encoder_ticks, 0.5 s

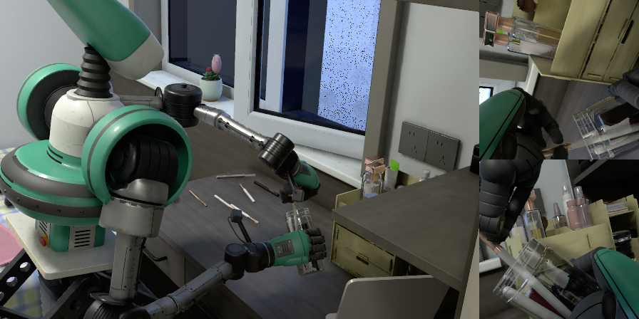R joints -15 12 -12 118 101 26 -45, 501 -188 94, 86 32 -39, 49 -71 51, 28, tips 16 20 123, 21 68 124, 5 59 124, -12 64 120, -27 78 108. L joints 95 -13 -94 74 43 -102 62, 490 -136 180, 11 51 -85, -98 21 0, 0, tips 18 -35 106, 19 -54 108, 7 -43 67, -10 -42 60, -22 -40 54. Torso joints 229. Base. Camera -364 -1079 781, 55 75 -37, 82 -58 3
1874,2184,1908,3388,3194,2346,1534,28,16,20,123,21,68,124,5,59,124,-12,64,120,-27,78,108,3128,1895,976,2893,2540,886,2751,0,18,-35,106,19,-54,108,7,-43,67,-10,-42,60,-22,-40,54,229,0,0,2048

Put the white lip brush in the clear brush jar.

1874,2184,1907,3389,3195,2346,1532,13,16,48,117,21,52,120,4,49,120,-11,58,118,-28,77,109,3118,2099,1020,3099,2534,897,2781,13,18,-27,106,18,-66,107,6,-43,74,-10,-39,64,-22,-40,56,229,0,0,2048
